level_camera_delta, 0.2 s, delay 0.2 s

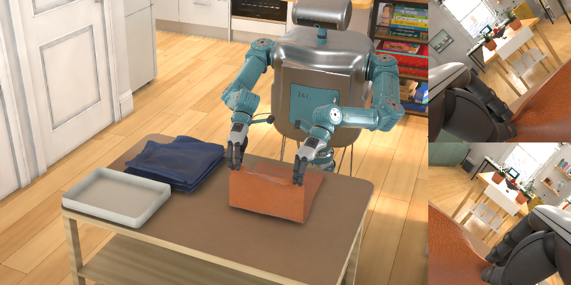R 68 872 1471, -5 95 -31, -40 -31 -86, 2, tips 15 29 124, 21 45 124, 4 48 125. L 248 872 1387, -21 95 -24, 41 31 86, 1, tips 15 -32 124, 21 -48 125, 5 -48 126. Base. Camera 1829, 0 47 88, 100 0 0

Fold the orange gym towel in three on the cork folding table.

R493520485498500502498t501515496i499494497m500495497 L492520484497499501499t502484495i499509497m500506497 B500500500
